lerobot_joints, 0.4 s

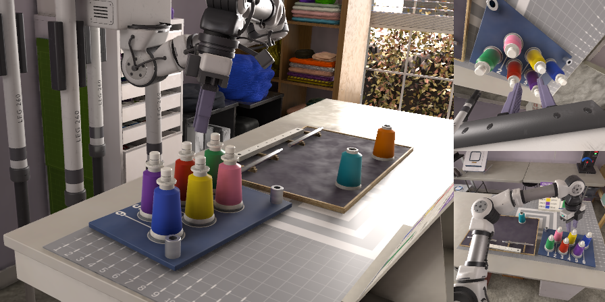R joints -15 111 81 86 62 90 63, 685 -321 181, -7 -21 -98, 68 -73 10, 32. Torso joints 639. Base. Camera 1244 -1022 436, -55 77 -32, 81 59 4
{"j1.pos": -15.3, "j2.pos": 111.2, "j3.pos": 81.1, "j4.pos": 85.6, "j5.pos": 61.9, "j6.pos": 89.6, "j7.pos": 63.0, "grip.pos": 29, "t1.pos": 638.9, "forward.pos": 0.0, "left.pos": 0.0, "turn_left.pos": 0.0}

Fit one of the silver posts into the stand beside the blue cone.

{"j1.pos": -36.3, "j2.pos": 105.5, "j3.pos": 75.1, "j4.pos": 102.5, "j5.pos": 58.4, "j6.pos": 81.5, "j7.pos": 52.7, "grip.pos": 20, "t1.pos": 638.9, "forward.pos": 0.0, "left.pos": 0.0, "turn_left.pos": 0.0}
